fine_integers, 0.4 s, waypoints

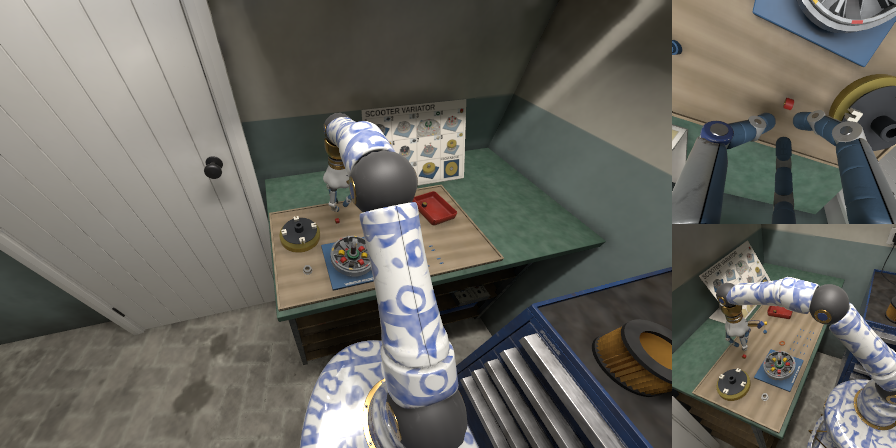R 620 43 96, 0 -2 -100, 4 100 -2, 23, tips 0 -19 146, 17 10 147, -17 9 147. Base. Head -8 47. Camera 19 140 644, 68 -10 -73, -14 -99 0
62029,4317,9570,592,31361,-238,2293,0,-1904,14642,1720,970,14673,-1719,943,14672,0,0,0,-1426,8138

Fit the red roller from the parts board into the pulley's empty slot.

61964,4934,4735,5289,27658,1458,2318,0,-1963,14658,1735,967,14669,-1717,898,14627,4,-10,0,-1442,8143
